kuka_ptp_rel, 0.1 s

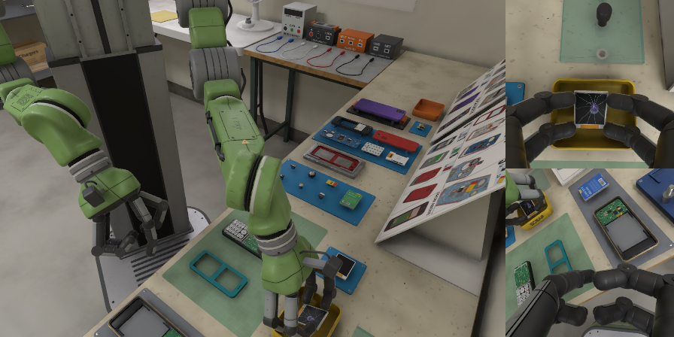R joints -17 -36 31 109 26 -75 133, 452 -66 86, 60 26 -76, 0 -95 -33, 0, tips 0 0 147, 18 11 108, -18 11 109, -18 -11 108. L joints -14 13 29 50 6 -82 155, 655 129 26, 43 19 -88, 41 -91 0, 30, tips 18 24 130, 18 -22 130, -18 -22 131, -18 23 131. Torso joints 719. Base. Camera 839 -85 543, -68 38 -63, 48 88 1

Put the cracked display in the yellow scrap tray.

L: GRIP(30.6)
L: SET_index({index_x 0.0, index_y -2.0, index_z 0.1})
L: SET_middle({middle_x 0.0, middle_y -1.0, middle_z -1.0})
L: SET_ring({ring_x 0.0, ring_y 2.0, ring_z 0.1})
